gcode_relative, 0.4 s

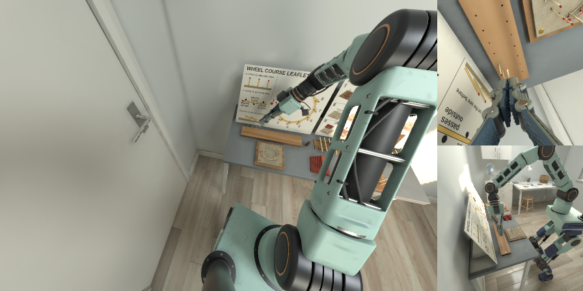R 528 208 105, -18 46 -87, -97 -22 8, 1. Camera -19 167 650, 48 26 -84, 47 -88 0

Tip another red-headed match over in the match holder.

G91 G1 X-40.3 Y55.0 Z4.4 A-36.0 B-4.6 C-5.9 S0.0
